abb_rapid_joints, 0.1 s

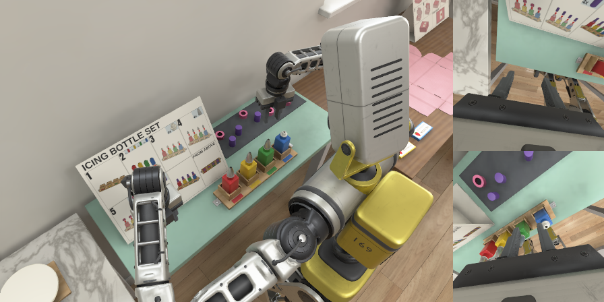R joints 98 39 -81 114 -78 100 -81, 376 -126 189, 0 0 -100, -39 -92 0, 34. L joints 113 87 -93 122 101 -105 34, 320 370 193, 1 0 -100, -5 -100 0, 57. Torso joints 413. Base. Camera -37 497 947, 43 -43 -79, -70 -71 0
T_ROB_R: MoveAbsJ [98.2,39.4,-81.4,114.0,-78.4,100.0,-81.0], vmax, fine, tool0;
T_ROB_R: g_MoveTo 34.4;
T_ROB_L: MoveAbsJ [112.6,86.6,-93.2,121.6,101.1,-105.4,33.7], vmax, fine, tool0;
T_ROB_L: g_MoveTo 57.3;
Set_torso [413.0];
Set_base [0.0,0.0,0.0];

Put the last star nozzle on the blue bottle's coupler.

T_ROB_R: MoveAbsJ [95.7,44.7,-82.6,110.5,-82.2,99.4,-90.5], vmax, fine, tool0;
T_ROB_L: MoveAbsJ [112.6,86.6,-93.1,121.6,101.1,-105.5,33.7], vmax, fine, tool0;
